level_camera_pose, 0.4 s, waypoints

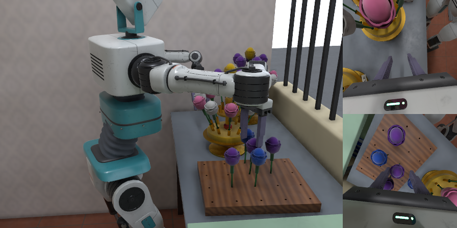R 276 519 1052, -1 100 -1, -50 0 87, 70. L 136 562 1517, 8 91 -41, -98 1 -19, 54. Base. Camera 704, -1 36 93, 100 3 0
R569630513499600499450500587070 L534640629508591459402501481054 B500500500

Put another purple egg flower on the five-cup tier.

R569637513499600500451500587070 L534641629
